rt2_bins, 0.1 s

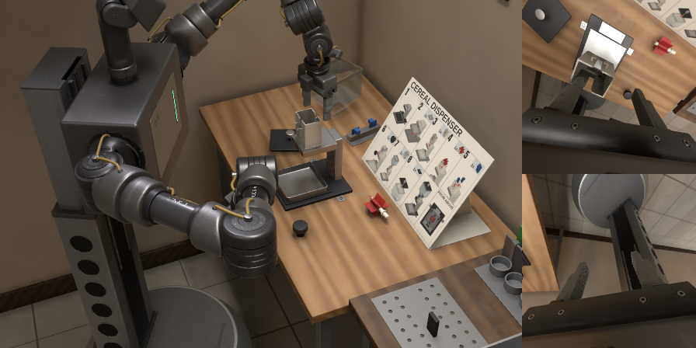R 281 -114 184, -45 27 -85, -52 -85 0, 68. L 472 256 289, 0 0 -100, 67 -74 0, 76. Base. Camera 596 -1283 1342, -14 76 -64, 99 14 -5

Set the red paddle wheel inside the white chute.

0 128 128 128 128 128 128 97 142 117 124 127 127 150 168 128 128 128
